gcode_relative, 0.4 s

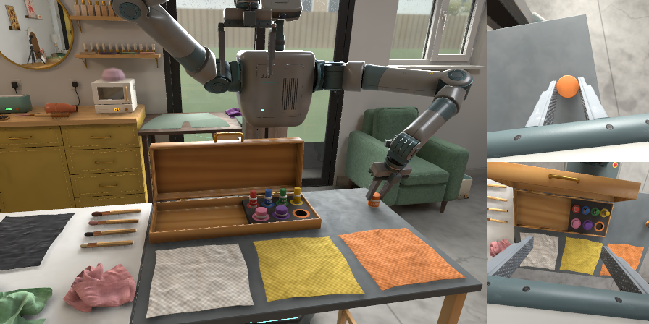R 405 -178 511, 0 0 -100, 0 100 0, 128. L 372 326 49, -42 0 -91, -1 100 0, 39. Base. Camera 1376 -341 600, -92 15 -36, 16 99 1

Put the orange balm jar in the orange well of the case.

T2 G91 G1 X-0.1 Y-0.2 Z10.1 A0.0 B0.0 C0.0 S30.6
